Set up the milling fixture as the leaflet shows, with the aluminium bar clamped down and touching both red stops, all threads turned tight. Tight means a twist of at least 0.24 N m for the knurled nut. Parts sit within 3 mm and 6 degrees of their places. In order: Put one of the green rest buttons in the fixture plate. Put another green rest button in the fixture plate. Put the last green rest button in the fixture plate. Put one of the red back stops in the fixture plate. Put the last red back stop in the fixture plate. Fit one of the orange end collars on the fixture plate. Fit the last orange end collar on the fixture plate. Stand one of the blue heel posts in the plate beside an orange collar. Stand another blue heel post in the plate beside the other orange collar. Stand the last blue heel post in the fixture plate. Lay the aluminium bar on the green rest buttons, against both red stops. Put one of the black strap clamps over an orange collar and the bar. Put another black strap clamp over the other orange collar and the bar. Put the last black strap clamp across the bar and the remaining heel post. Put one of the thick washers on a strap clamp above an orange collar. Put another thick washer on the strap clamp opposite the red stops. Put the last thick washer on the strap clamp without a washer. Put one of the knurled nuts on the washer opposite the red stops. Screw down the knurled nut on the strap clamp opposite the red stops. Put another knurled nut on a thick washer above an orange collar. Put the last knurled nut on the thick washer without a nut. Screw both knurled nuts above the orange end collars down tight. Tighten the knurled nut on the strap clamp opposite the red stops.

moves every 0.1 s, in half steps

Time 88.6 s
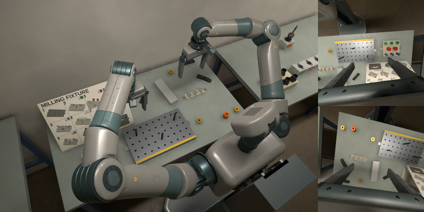C556 R549709446500600500414500449128e631657462 L476698371500600500414500448128e470633286

R503498498 L503498498
R503494498 L503494498
R503482498e498486501 L503482498e499482506
R502464499e498468501 L502462499e499464506
R502444499e497450499 L503444501e501448504
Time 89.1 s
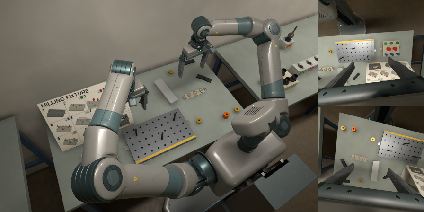C556 R549706446500600500414500449128e631655462 L476696371500600500414500448128e470631286

R503434498e497444499 L504434499e502442506
R504434499e497444499 L503434498e502442506
R504438499e498446501 L503436498e501442504
R503442501e498446501 L502440499e499444506
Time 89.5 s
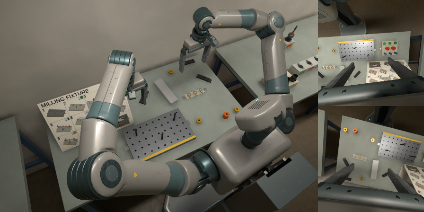C556 R549696446500600500414500449128e631646461 L476685371500600500414500448128e470621286

R502444499e498446501 L503444501e499444506
R502446499e498448501 L503446501e497446507
R502456499e498452504 L502456499e496448505
Re499468506 L503472498e495464503
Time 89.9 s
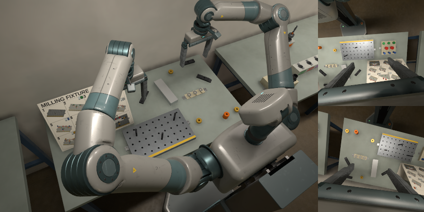C556 R549687446500600500414500449128e631637461 L476677371500600500414500448128e470612286

R504488499
hold
hold
hold
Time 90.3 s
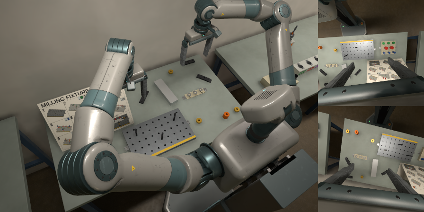C556 R549686446500600500414500449128e631634462 L476675371500600500414500448128e470610286

hold
B500502501
B501509503
B501520506
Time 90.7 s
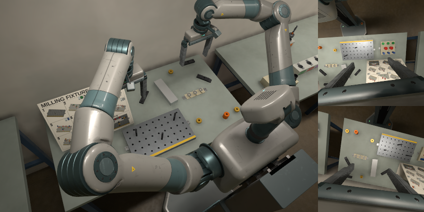C556 R548686445500600500414500448128e629634461 L475675370500600500415500448128e469610285

B502532510
B502543514
B503552517
B503559520
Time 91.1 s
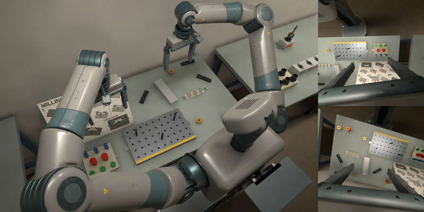C556 R525686433500600500417500445128e610634455 L455675355500600500417500444128e456610272

B503564521
B502567522
B503568522
B503567523
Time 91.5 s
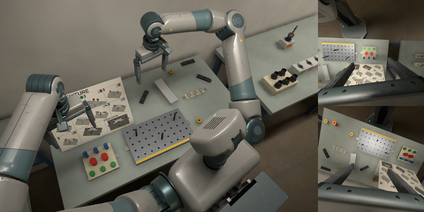C556 R494686415500600500420500439128e578634442 L430675332500600500421500439128e436610250

B503564522
B502559520
R506498501 B502552517
B502544514
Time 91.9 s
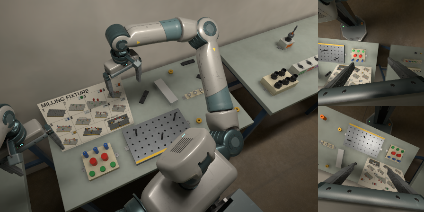C556 R468686397500600500424500435128e549634428 L408676311501600500424501435128e419610229

B502534511
B502522508
B501510504
hold
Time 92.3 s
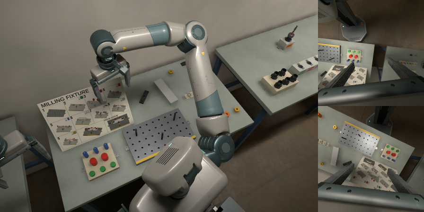C556 R459686391500600500425500434128e538635423 L401676304501600500425501433128e412610220

hold
hold
hold
hold
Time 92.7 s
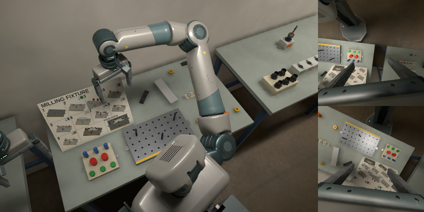C556 R460686392500600500425500434128e538634422 L402675305500600500425500434128e412610220

hold
hold
hold
hold
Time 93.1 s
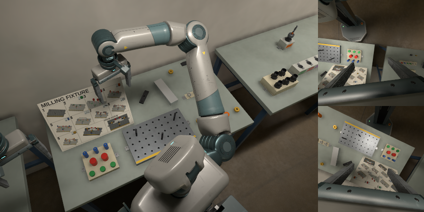C556 R460686391500600500425500434128e537634422 L402675305500600500425500433128e412610220

L503498498
L498498494
L495498489500498500500
L492498481503496501500
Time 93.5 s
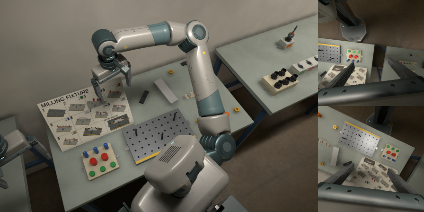C556 R460686391500600500425500434128e538634422 L401675304500600500426500433128e412610219

L488498475503494501500
L484498465503492501500e502514467
L478500457503492501500e505518461
L477502451506490501500e505522453
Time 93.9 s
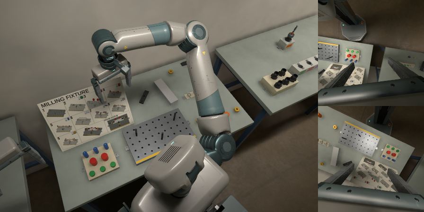C556 R460686391500600500425500434128e538634422 L398675298500600502429502430128e412613214

L475504445506490501500e502530446
L473508438506488498500e502536441
L471512435506488498500e499544438
L472518432506488498500e498550436
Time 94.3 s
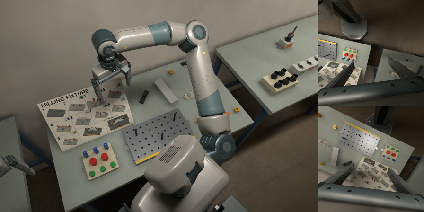C556 R460686391500600500425500434128e538634422 L393677288501600506433505426128e412619203

L473524431507488496500e497558435
L475530430507488496500e495564436
L476536432506490494500e493572435
L480542434507492493500e490578439
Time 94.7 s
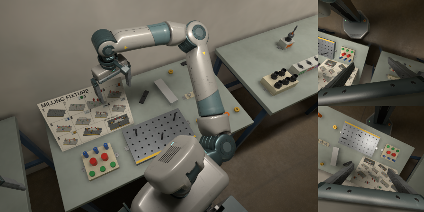C556 R460686391500600500425500434128e538635422 L388682277503599511438511422128e412630192

L483550442507494493500
L487556448507496493500
L488562457506498491500
L492566467506500491500
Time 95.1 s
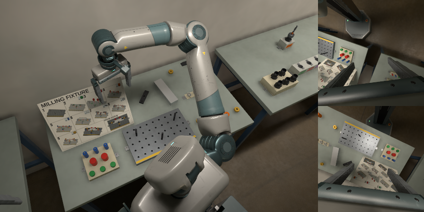C556 R460686391500600500425500434128e538635422 L385692269508598516441518421128e409645182

L496570476505502489500e469600475
L498572487506506491500e466602485
L502572499506508491500e459604496
L504570509504512492500e455600508
